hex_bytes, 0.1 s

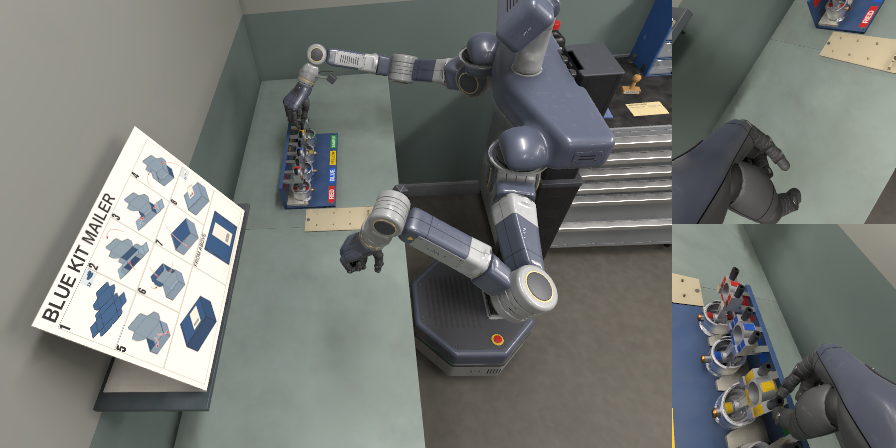R -209 918 1234, -4 100 -3, -72 -5 -69, 0, tips 11 36 124, 16 59 125, 6 44 74, -10 41 66, -22 40 59. L 2 833 557, 24 96 -11, 87 -26 -43, 12, tips 15 -27 124, 15 -65 125, 7 -43 74, -10 -40 66, -22 -39 60. Base. Camera 1074, -7 77 64, 100 9 0

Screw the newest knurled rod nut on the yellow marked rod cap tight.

800800800800800800EA97FD7EF801800800800800800800800800800800800800801806800800800800E0D800800800800800800800800800800800800800800800800800800
